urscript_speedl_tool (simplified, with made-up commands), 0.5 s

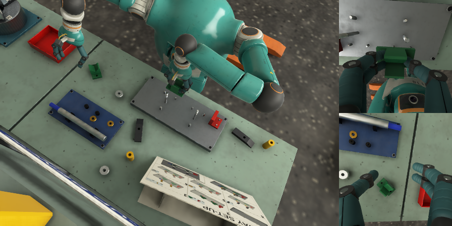R -327 726 558, -28 93 -24, -92 -18 34, 64, tips 0 -42 145, 12 40 147, -12 40 147. L 101 766 487, 0 100 -1, -86 1 52, 29, tips 0 23 145, 12 -23 146, -12 -23 147. Camera 1766, 8 90 42, 100 -9 0

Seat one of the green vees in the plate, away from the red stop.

right: speedl(in_tool([0.000, 0.000, 0.000, 0.00, 0.00, 0.00]), a=5)
right: rq_move(125)
right: set_thumb([0.000, 0.000, 0.000])
right: set_index([0.000, 0.000, 0.000])
right: set_middle([0.000, 0.000, 0.000])
left: speedl(in_tool([-0.009, 0.032, 0.113, 0.01, -0.04, 0.00]), a=5)
left: rq_move(225)
left: set_thumb([0.000, 0.000, 0.000])
left: set_index([0.000, 0.000, 0.000])
left: set_middle([0.000, 0.000, 0.000])
